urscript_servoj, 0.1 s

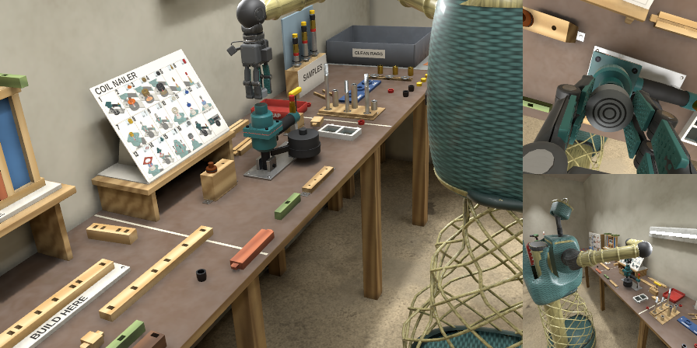R joints 106 47 76 107 100 84 67, 719 -190 268, 0 1 -100, -15 -99 -1, 46. Torso joints 655. Base. Camera 13 1521 845, 35 -84 -42, -93 -35 -9
servoj([1.8479, 0.8238, 1.3240, 1.8696, 1.7466, 1.4688, 1.1629])
rq_move(150)
set_torso([0.655])
set_base([0.000, 0.000, 0.0000])

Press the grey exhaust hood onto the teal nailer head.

servoj([1.8373, 0.8272, 1.3092, 1.8740, 1.7241, 1.4570, 1.1549])
rq_move(171)
set_base([0.000, 0.000, -0.0004])
